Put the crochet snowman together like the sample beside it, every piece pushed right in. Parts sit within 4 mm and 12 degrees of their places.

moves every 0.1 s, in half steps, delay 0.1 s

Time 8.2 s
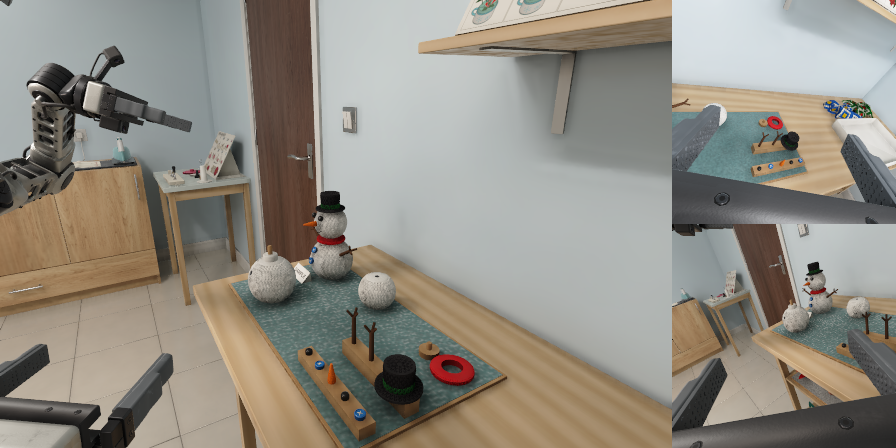C519 R444559329509507599599505491110e386601259 L431512430596529494500480402110e338540474

hold
B504500500
B516500502
B531500503
B544500504
B552500505
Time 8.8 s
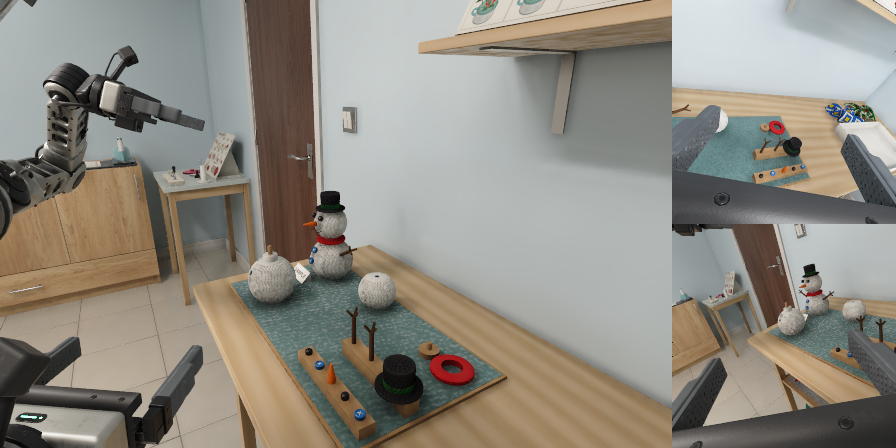C519 R453559332508507599600505491110e392601262 L439512433596529494500480402110e344540476

B556500506
B554501506
B548501505
B538500504
B524500503
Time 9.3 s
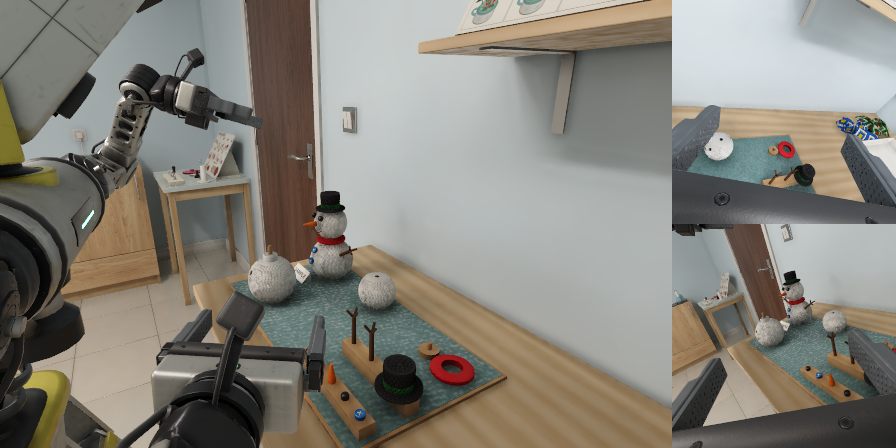C519 R481559344506507600600505494110e422601272 L465512445596529496502480402110e368540485

B509500501
hold
hold
hold
hold
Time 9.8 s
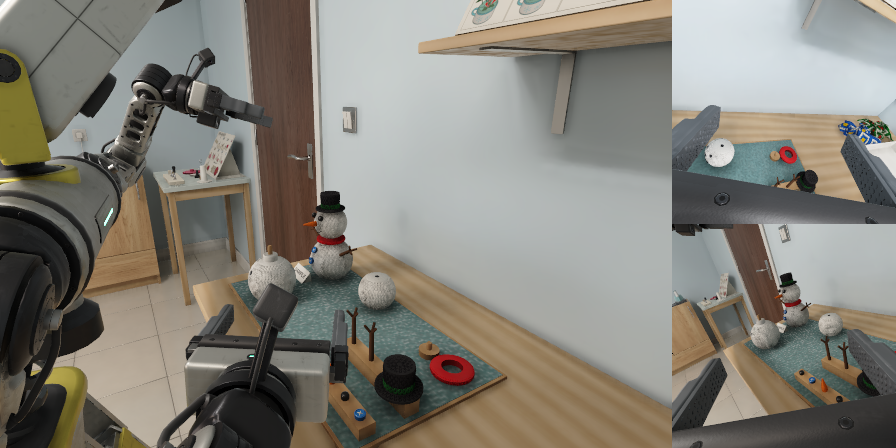C519 R484559346506507600600505494110e428601275 L468512446596529497503480402110e374540487

hold
hold
L499510506505508505460
L498524514511518510460
L498540526516530517460
L494554536524540524484
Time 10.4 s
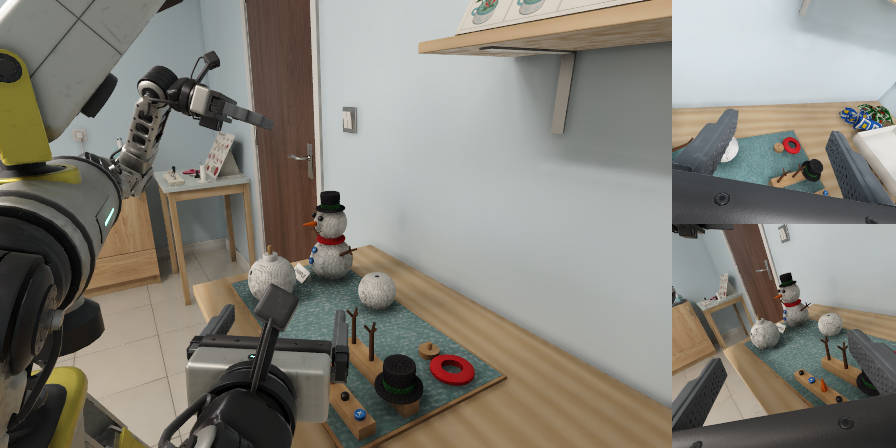C519 R484559346506507600600505494110e428601275 L468515449593534489494486401070e377545488

L491566543532552529500
L488576551535560534500
L487578555535560534500
L487576553535558532500
L486578550534552530500e495446507
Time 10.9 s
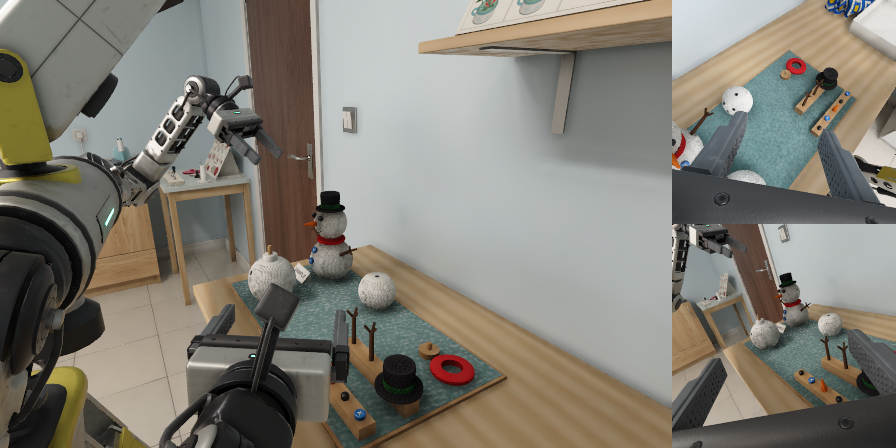C519 R484559346506507600600505494110e428601275 L465535462565566462446505416064e379551487

L486580550530548527500e527492506
L488590549528546525500e542520505
L488604547526544525500e530516503
L489606541525540522500e518508501
L490600535521532520500e512508500
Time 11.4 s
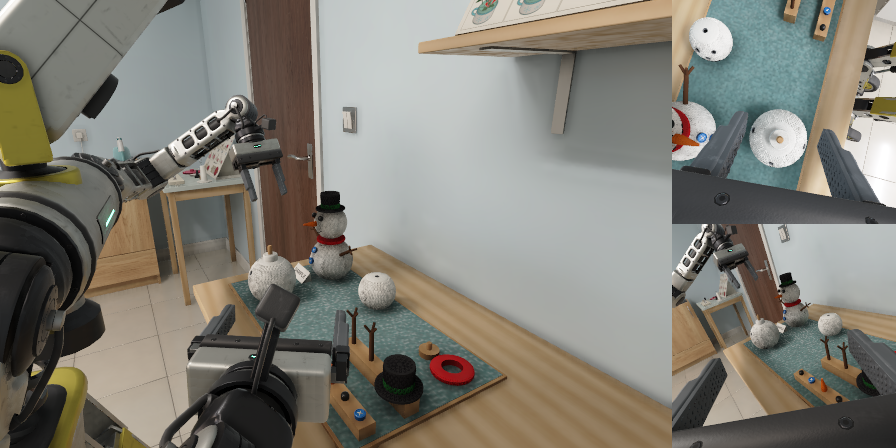C519 R484559346506507600600505494110e428601275 L462560475527588462413505450064e384548489

L492584527516524515500
L495562521513518510500
L498538514507512505500
hold
L500502500
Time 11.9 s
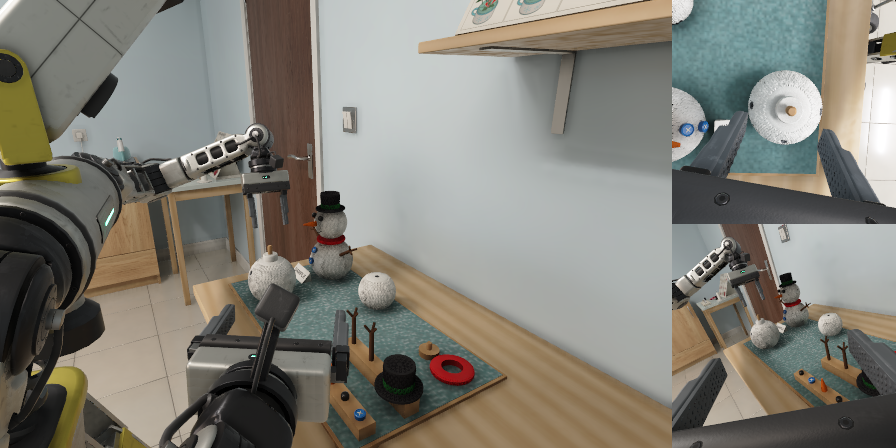C519 R484559346506507600600505494110e428601275 L460578481511594469405500468064e387551488

hold
hold
L498514489
L495534481502500500500
L498554477
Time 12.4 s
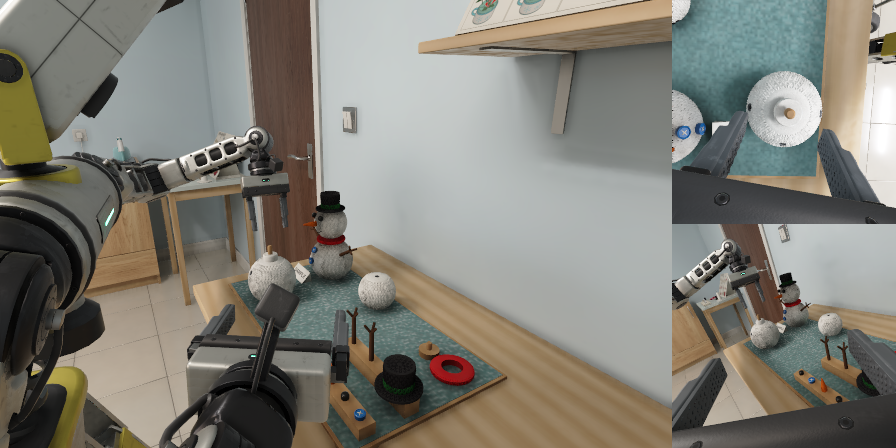C519 R484559346506507600600505494110e428601275 L460580480511594469405500468064e386551488

L499564480
L500560488500498502500
L501546494
L501528496
L500516500
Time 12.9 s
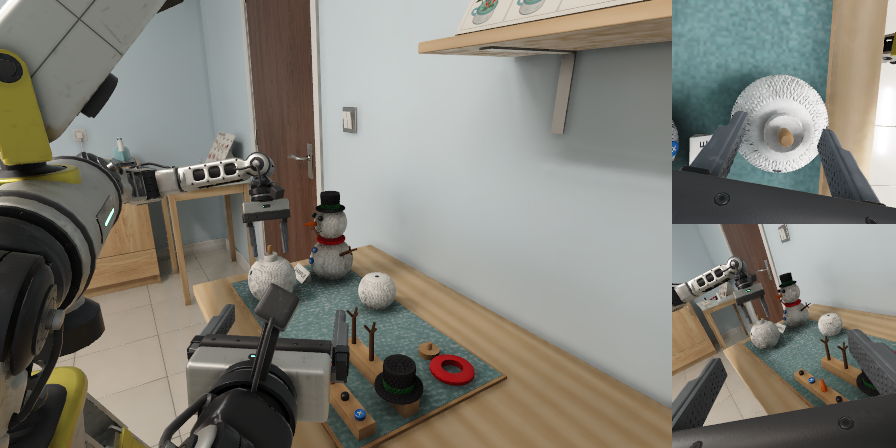C519 R484559346506507600600505494110e428601275 L460595476510595470406499467064e383552488

hold
L500502500
L500500500500500500460
L500500500500500500460
L500500500500500500460
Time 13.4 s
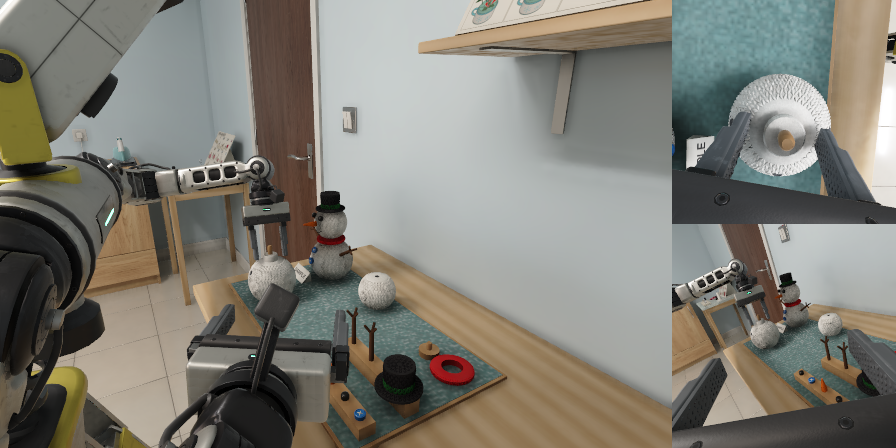C519 R484559346506507600600505494110e428601275 L460596476510595470406500467044e382553488

L500500500500500500466
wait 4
L500494500
L502486498500498500500
L509468497500488498500
L517448495500474498500
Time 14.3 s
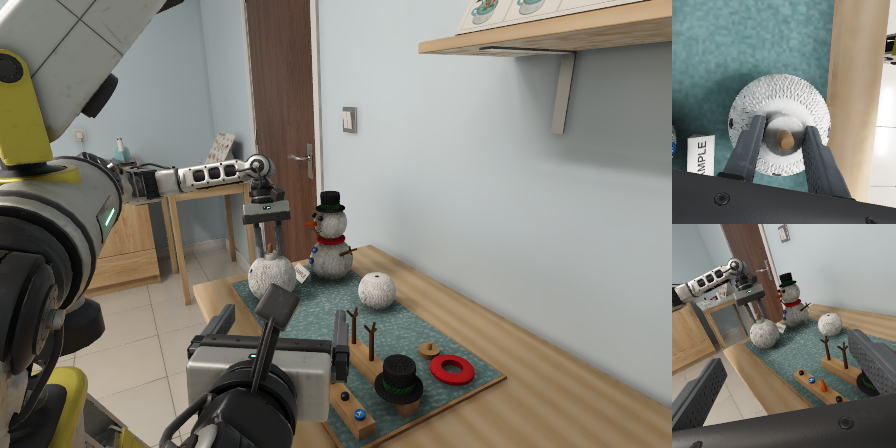C519 R484559346506507600600505494110e428601275 L460595476511595470406499465034e383553488

L528428492500456500500
L536418488500442500500
L543420487500434498500
L545432485500430498500
L547452485500426500500
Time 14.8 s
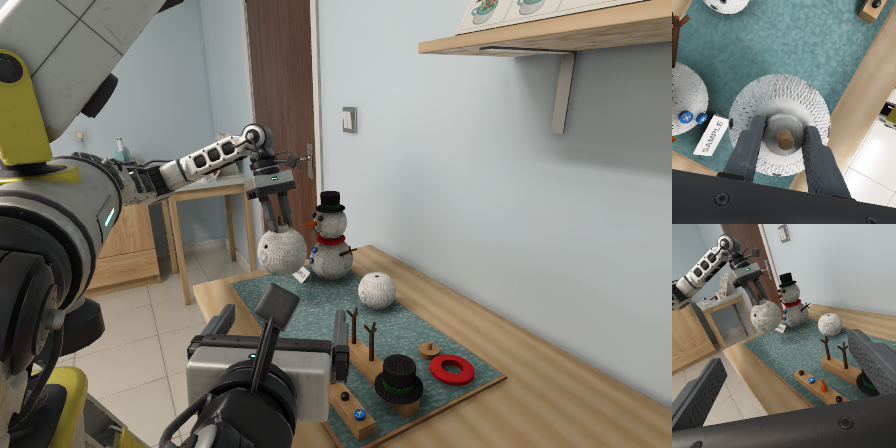C519 R484559346506507600600505494110e428601275 L469575473524595480435500424034e388552488

L547470485500424500500
L547490487500422498500
L547506487500422498500e548508494
L545528487500424500500e544508493
L543548487500426500500
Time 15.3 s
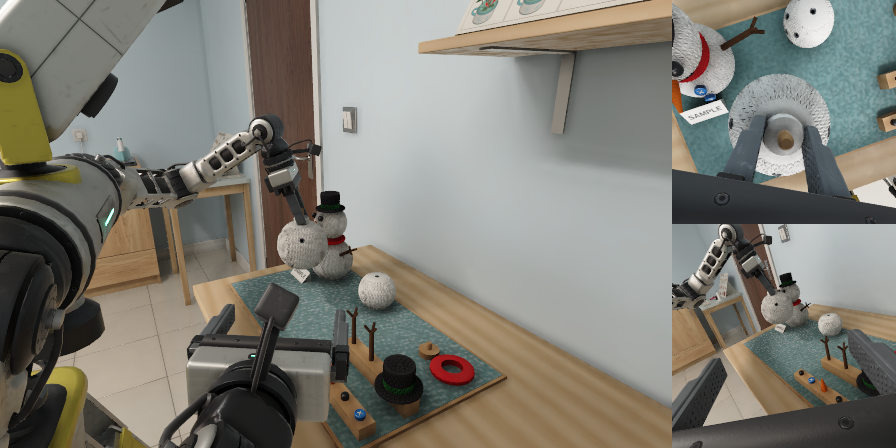C519 R484559346506507600600505494110e428601275 L482571469532595502503501400034e403554487

L541566486500428498500
L538576488500432498500
L532572489498444500500
L522562491498456500500
L513544496500474500500
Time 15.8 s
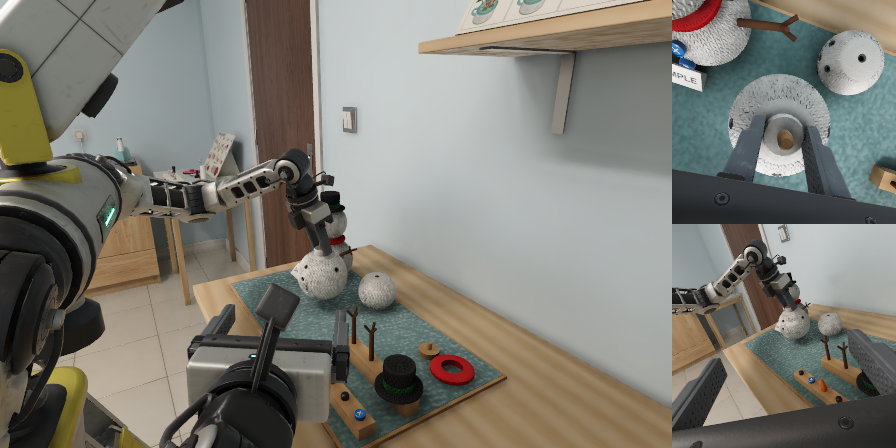C519 R484559346506507600600505494110e428601275 L493590466526595520560500420034e415563482

L505528497500488500500
L500514498
L500506500
L500502500
hold
hold
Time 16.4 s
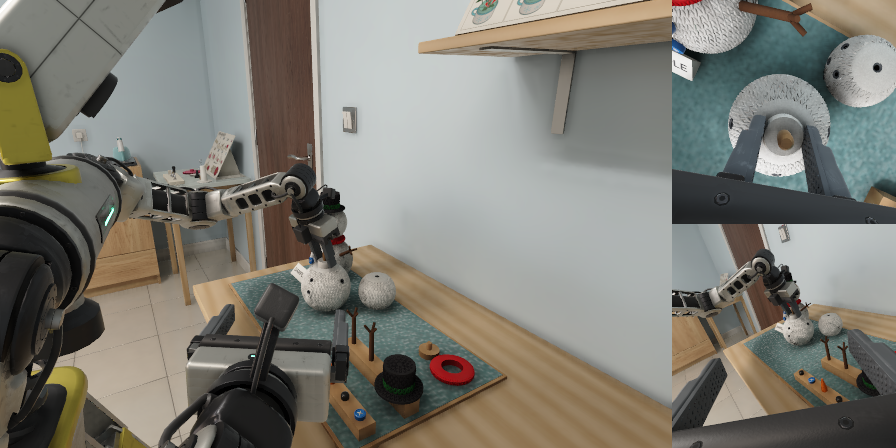C519 R484559346506507600600505494110e428601275 L494596466524594522567500426034e417566480

L500504500500500500530
hold
L500502500
hold
L500494498
L498484498
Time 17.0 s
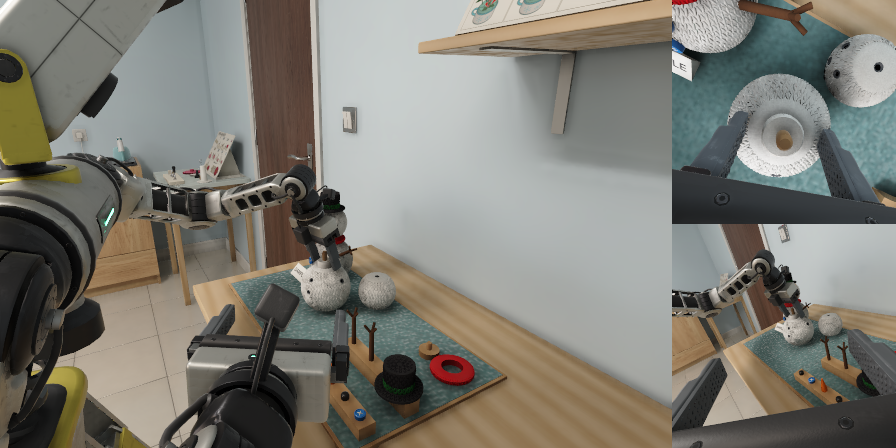C519 R484559346506507600600505494110e428601275 L494597466524594522567500426064e417566480

L496470497
L494458497e506468511
L490456486500502500500e504458515
L481464469502506498500e500466512
L470484447502512498468e494480509
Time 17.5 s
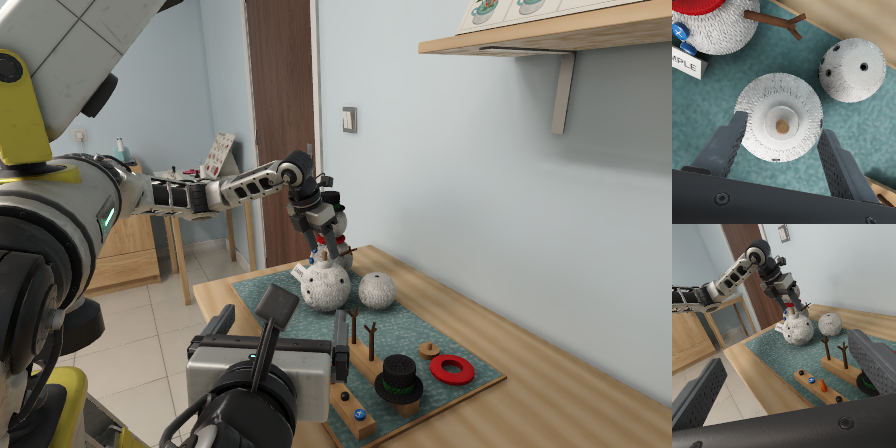C519 R484559346506507600600505494110e428601275 L493588464525594522567500425064e418560482

L458504422501518496500e489488508
L455522404501522492500e494502501
L461532392503526492500
L472538386503530492500
L485542382504532490500
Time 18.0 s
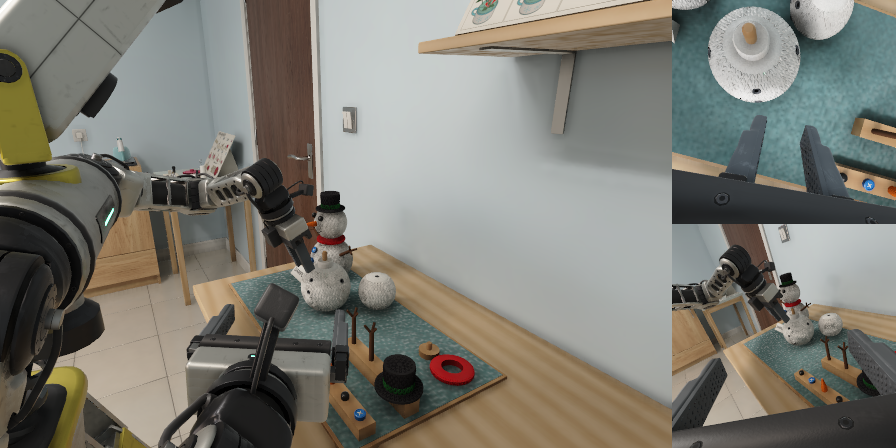C519 R484559346506507600600505494110e428601275 L482590441534592520552499415032e418560482

L501544383504534490500
L519544385504534490500
L533542398504532490500
L542538416504530490500
L539528437503524492500
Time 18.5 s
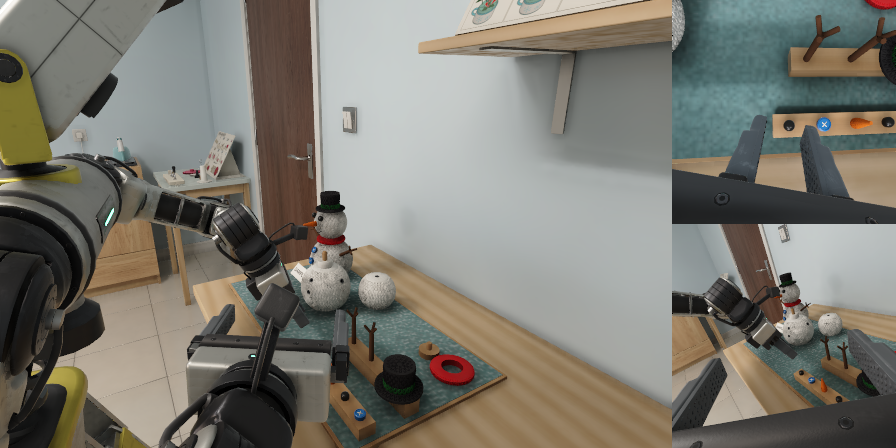C519 R484559346506507600600505494110e428601275 L484602410547588511523500403032e432571469

L526516464501514496500
L515508484500506498500
hold
hold
hold
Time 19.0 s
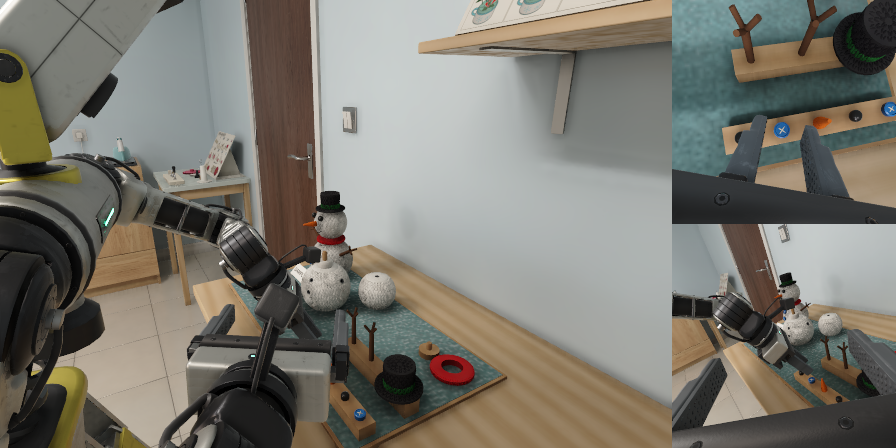C519 R484559346506507600600505494110e428601275 L490606400551586506511501401032e438573463

L500500500
L502502500
L504512499498500500500
L506526499
L508538499498502500500
L510540500
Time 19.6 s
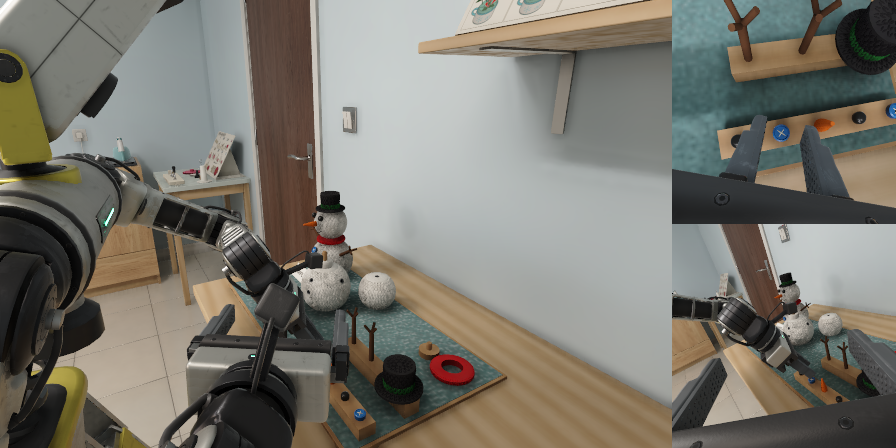C519 R484559346506507600600505494110e428601275 L492610400551586505511500401032e437575463

L506530499
L500518498
L500508500
hold
hold
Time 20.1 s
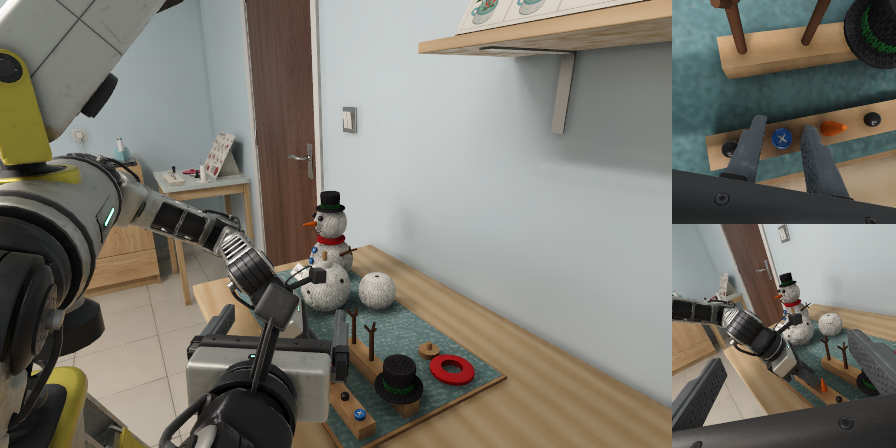C519 R484559346506507600600505494110e428601275 L493616400551586505510499400032e435577463

L500500500500500500468
hold
hold
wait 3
L500490500e508490503
L500476500
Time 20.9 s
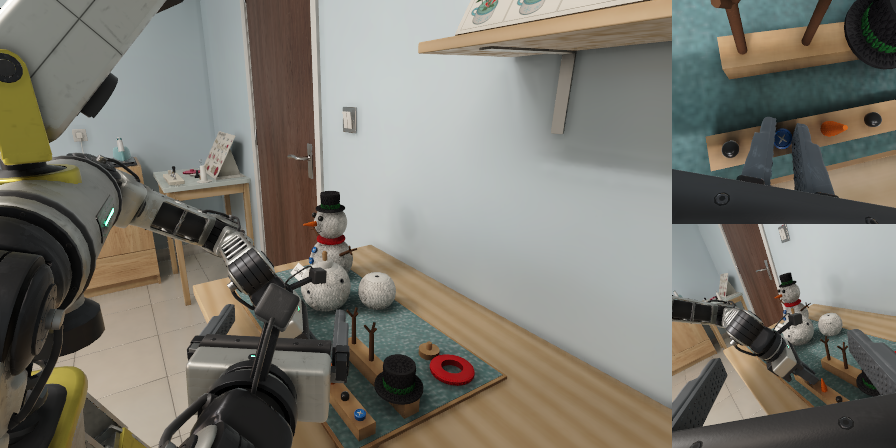C519 R484559346506507600600505494110e428601275 L493616400551586505510499400017e435577463

L500460500
L500448500502502502500
L497450506507510505500
L493460515515520510500
L490478527525536520500
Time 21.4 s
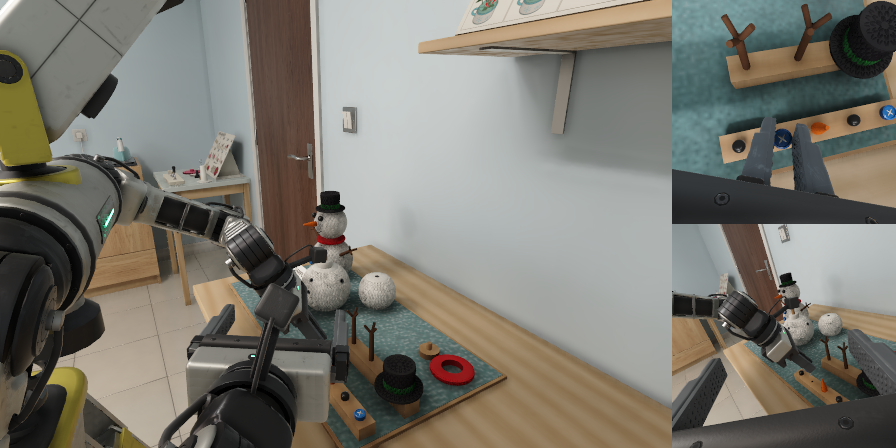C519 R484559346506507600600505494110e428601275 L492604401549587505504504400017e439569464

L486492536534550528500
L483502542539556533500
L483504544541560533500
L484504546541562533500
L484504548543562535500e518446503
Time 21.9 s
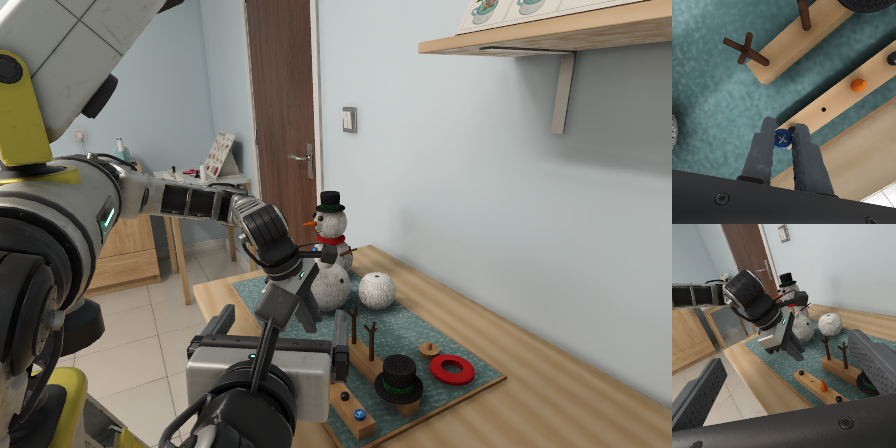C519 R484559346506507600600505494110e428601275 L488603412529594518451530418017e443557468

L484504548543562535500e520436501
L484502546543562533500e523430494
L486502546543562533500e522430491
L488500547543562535500e520434487
L488500547543562535500e514448486
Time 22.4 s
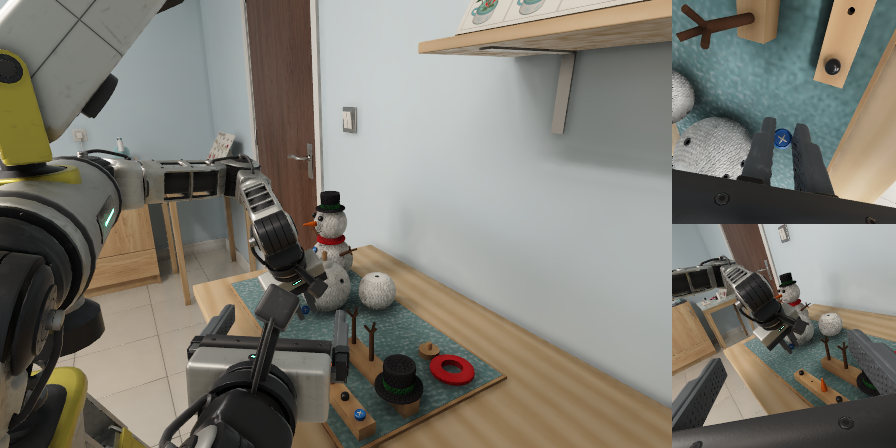C519 R484559346506507600600505494110e428601275 L484604424517590541410531470017e447542467

L488498547543562533500e515448482
L490498547543562533500e513454482
L493498545541562535500e508466485
L493498543541560535500
L493498541541558533500
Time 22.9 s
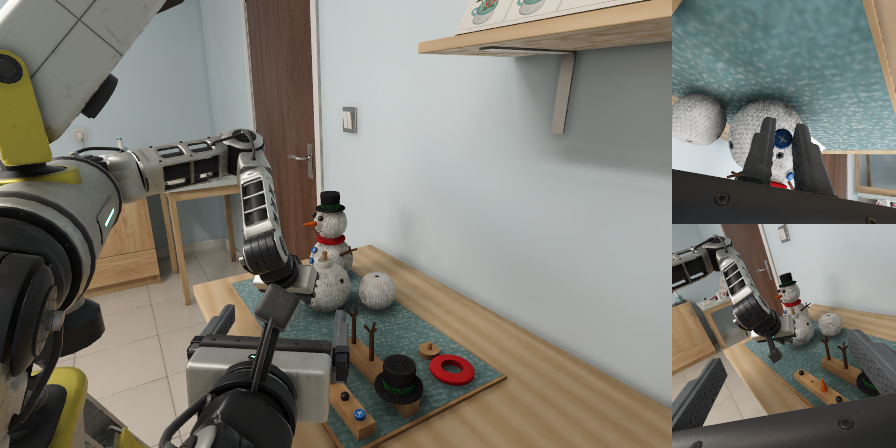C519 R484559346506507600600505494110e428601275 L481604438523572566409493540017e451528462

L494500536536552528500
L496500526527540521500e498494502
L497500516516524513500
L499500508509510508500
L500500502504504503500
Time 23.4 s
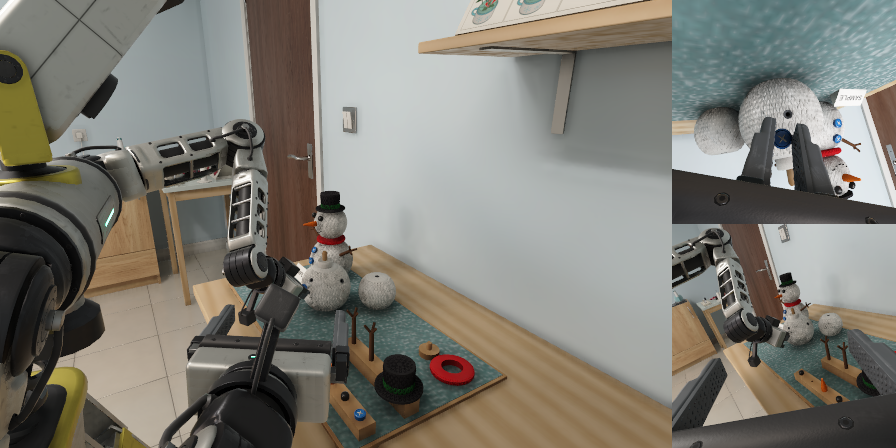C519 R484559346506507600600505494110e428601275 L480604445536560572433464564017e451526462

L500500500
hold
hold
L496506501
L491516503
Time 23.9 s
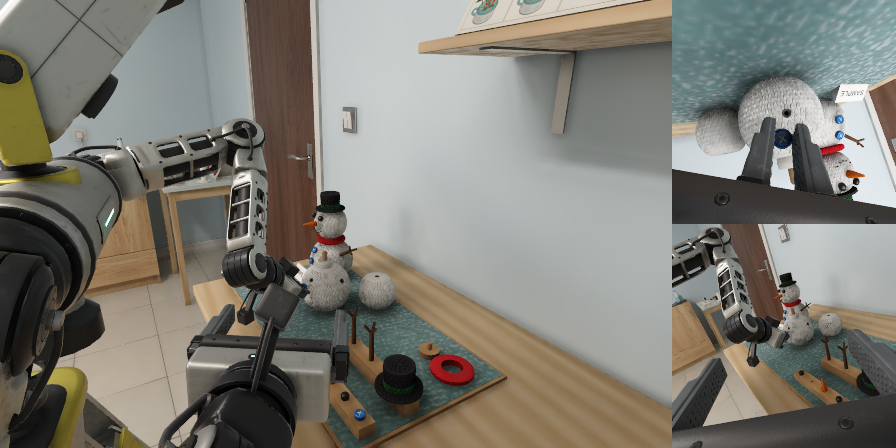C519 R484559346506507600600505494110e428601275 L480604446537559572434462565017e451525461

L487524506
L487526508500498500500
L494518511
L502512512
L506506511
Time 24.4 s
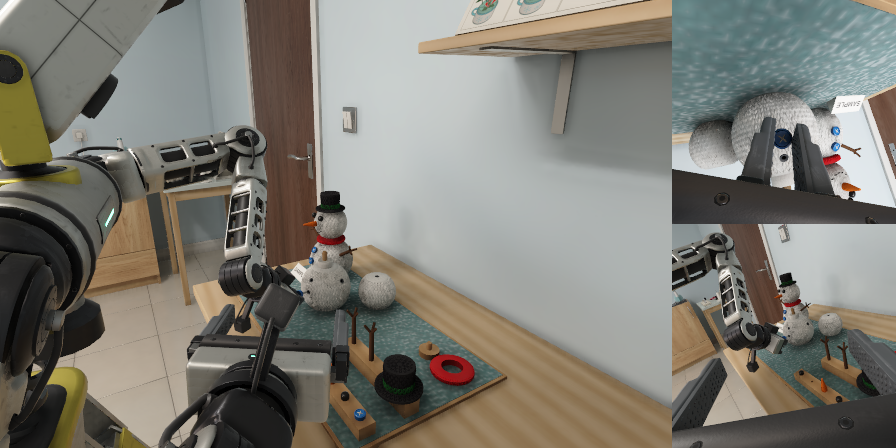C519 R484559346506507600600505494110e428601275 L477609448536559572434462564017e452529462

L510504512
L510502512
L510504512
L512504514
L512502514
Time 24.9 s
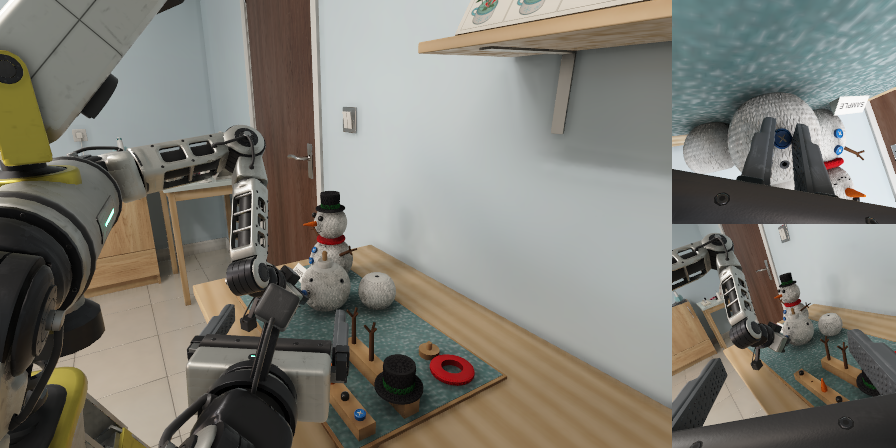C519 R484559346506507600600505494110e428601275 L480610451536559572434462564017e450529463

L509502509
L505502505
L504500503
hold
hold
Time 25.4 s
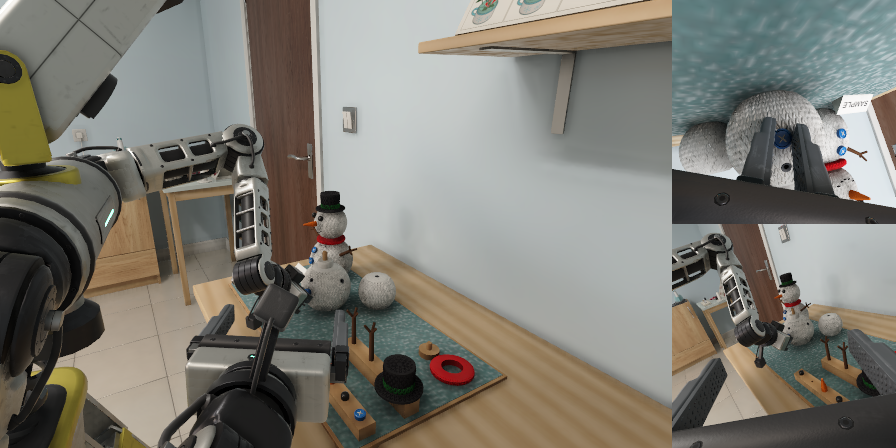C519 R484559346506507600600505494110e428601275 L482611453536559572434462564017e450528464

hold
L502502502500500500515
hold
hold
hold
L496498497
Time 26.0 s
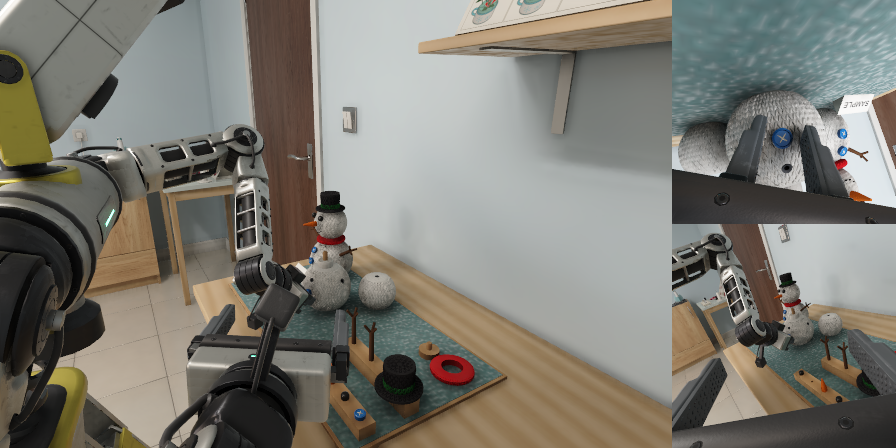C519 R484559346506507600600505494110e428601275 L482611453536559572433462564032e450528464

L493496491
L490492484
L485488477
L485484465494496499500
L491482454486488498500
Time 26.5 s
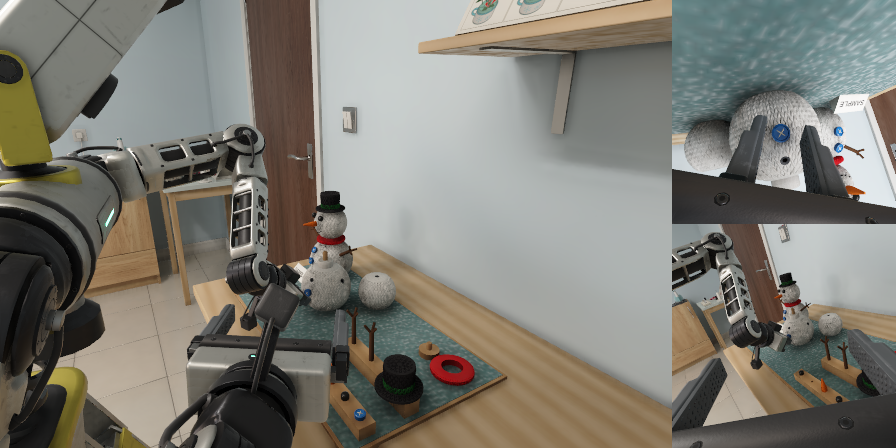C519 R484559346506507600600505494110e428601275 L479609449536560572433462564032e451528463

L504482440472474496500
L516482426457462493500
L524480413447454491500
L531478406441448490500
L536476403437446490500
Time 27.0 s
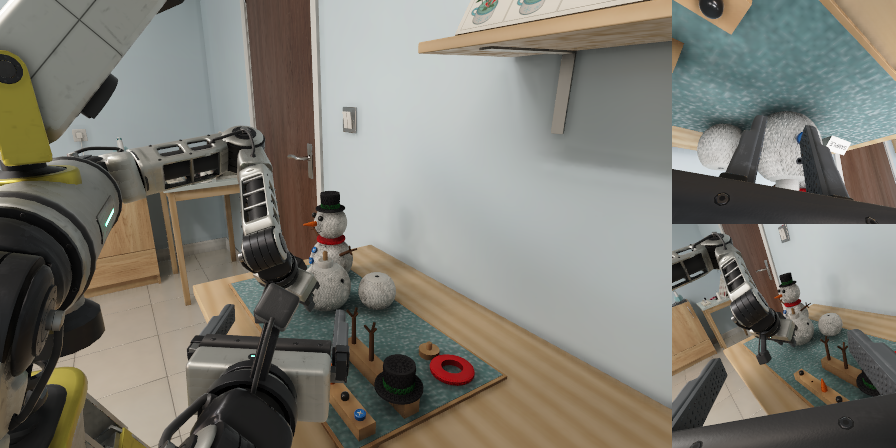C519 R484559346506507600600505494110e428601275 L483603429519582554413489548032e452529462

L536476401437446490500
L539474399437446488500
L541472397437446488500
L541478397437446490500
L543492398437446490500
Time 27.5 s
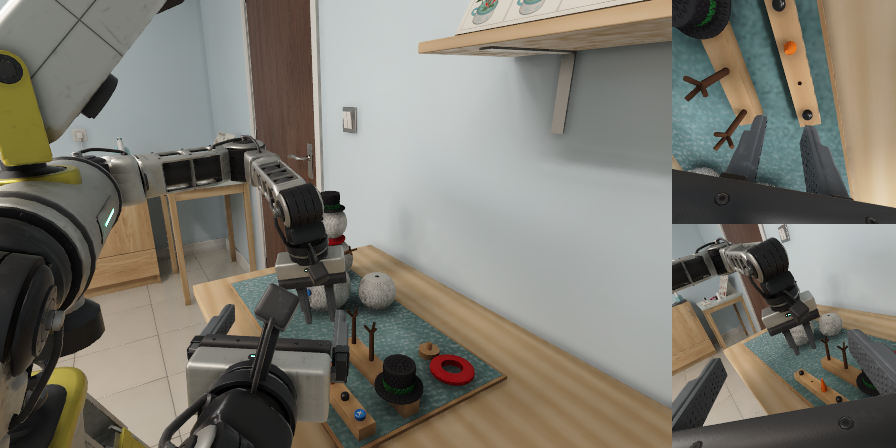C519 R484559346506507600600505494110e428601275 L493595401512599505401513496032e452534461

L545512400439448488500
L546534402439448488500
L541544411445452489500
L534544429455460491500
L522532453469474493500
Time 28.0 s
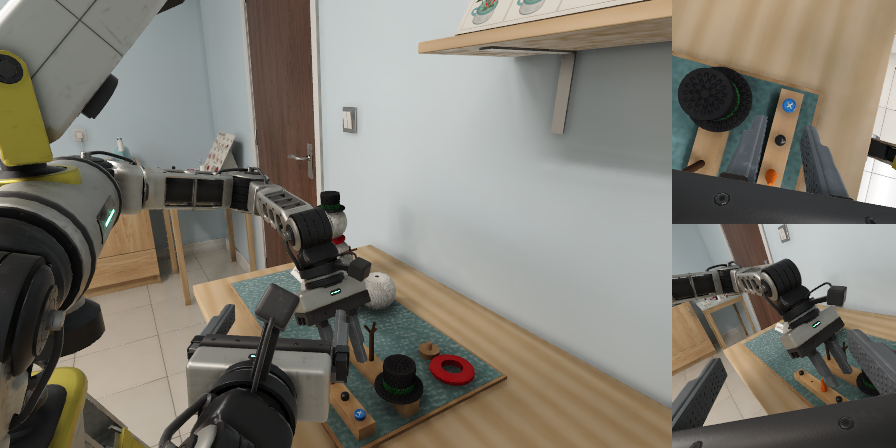C519 R484559346506507600600505494110e428601275 L505602375529588462417504445032e453550459

L509516479485490495500
hold
L500502500
hold
hold
hold
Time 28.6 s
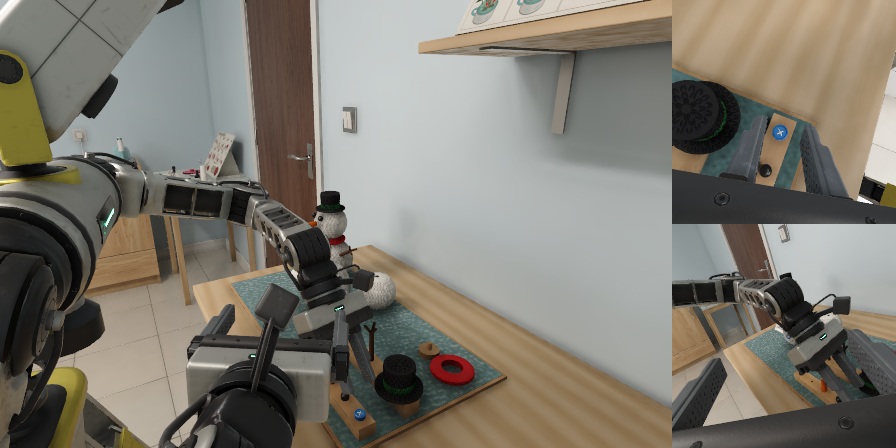C519 R484559346506507600600505494110e428601275 L507605371535583456421500438032e452557458

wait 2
L501514496
L503530492502500500500
L505542493
L505546493
L503538494e502510490
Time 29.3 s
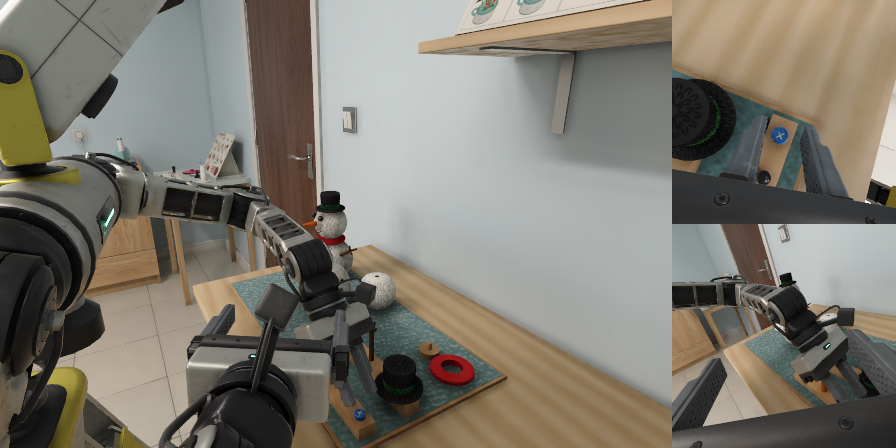C519 R484559346506507600600505494110e428601275 L508612369535583456421500438032e452562455

L500524498e501504496
hold
hold
L500500500500500500468
hold
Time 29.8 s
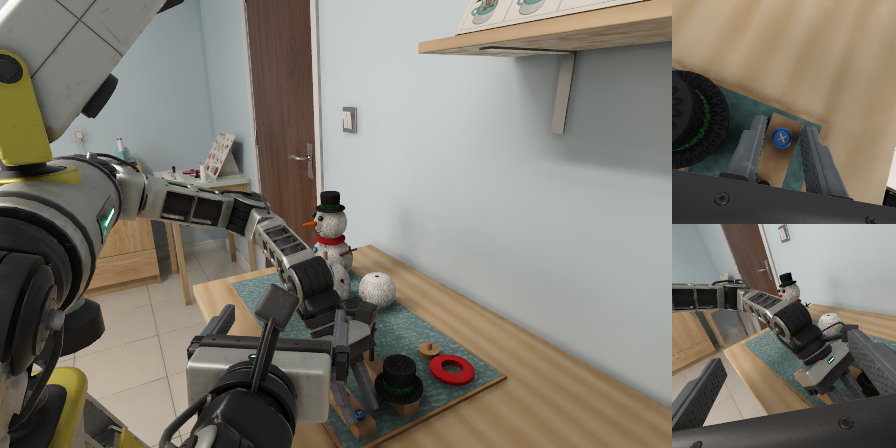C519 R484559346506507600600505494110e428601275 L508616369535583456421500438032e452562454

hold
hold
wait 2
L500490500
L500476500
L500458500
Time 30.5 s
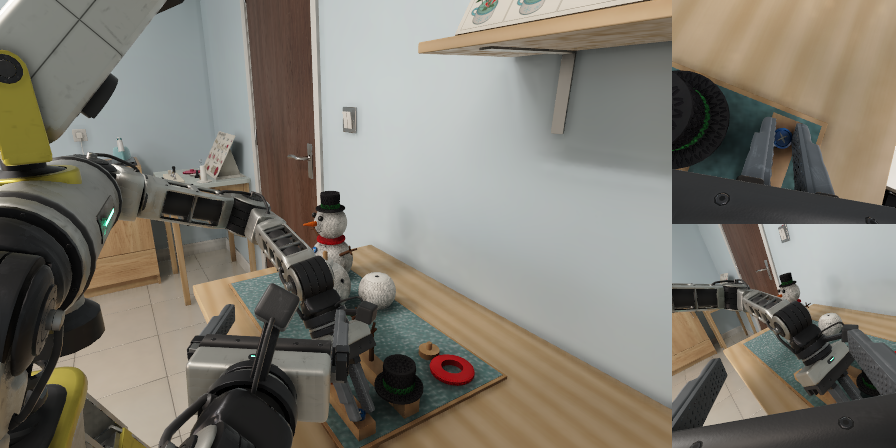C519 R484559346506507600600505494110e428601275 L508616369535583456421500438017e452562454

L499446504502500500500
L493442519506506501500
L488440539512516500500
L479444567523528498500
L469448590533536497500
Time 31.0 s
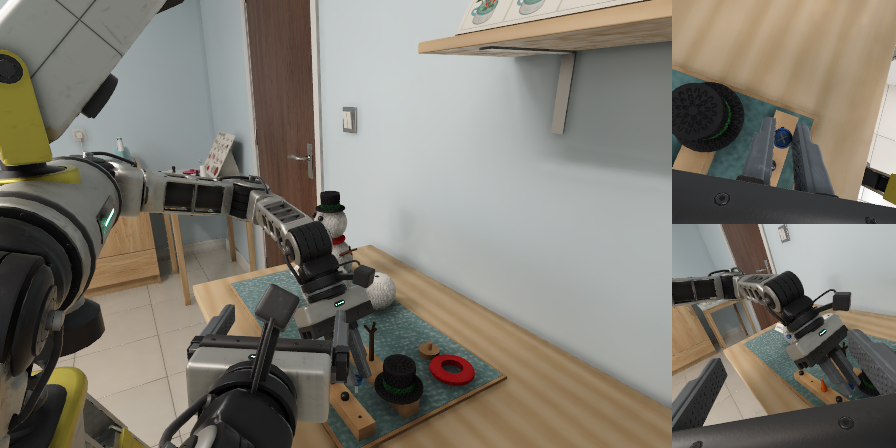C519 R484559346506507600600505494110e428601275 L506601373532585459418503443017e452553458

L464456608539542496500
L462462620541546497500
L459474625543548497500
L459482627543550497500
L461490629545550497500e435466548
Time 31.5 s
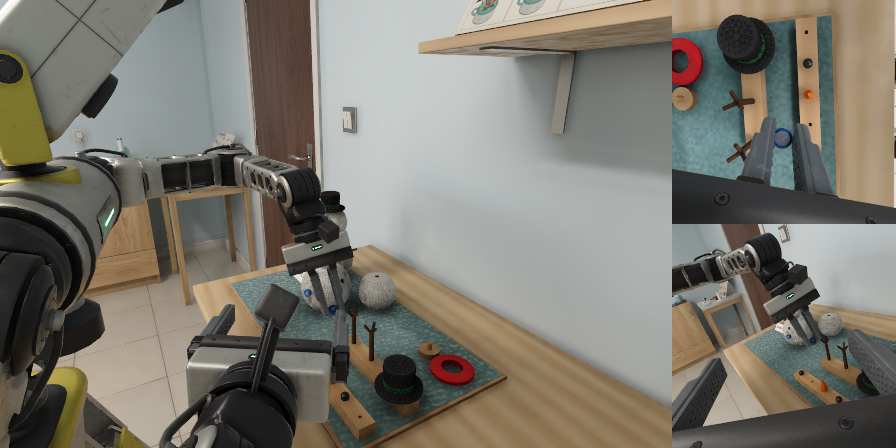C519 R484559346506507600600505494110e428601275 L496590403524595480404521484017e442538473

L460496631545550497500e432468542
L463506630545550497500
L465514626543548497500
L470518611537540496500
L474518587531532497500
